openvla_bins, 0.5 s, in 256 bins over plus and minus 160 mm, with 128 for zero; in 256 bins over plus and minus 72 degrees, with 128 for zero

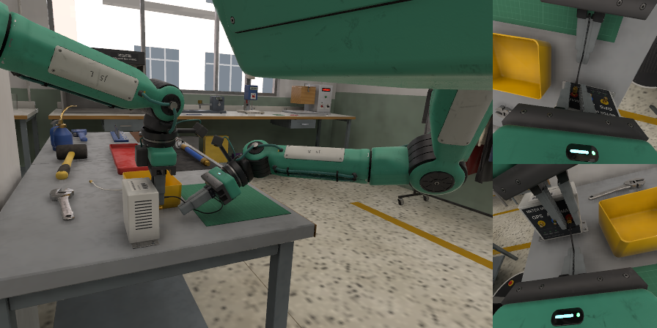R -138 99 719, -81 53 -25, -42 -22 88, 1. L -191 69 686, -13 92 37, 41 39 -83, 18. Base. Camera 296, 5 -97 -23

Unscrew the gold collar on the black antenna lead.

128 128 128 128 128 128 0 128 128 132 64 131 98 1 128 128 128
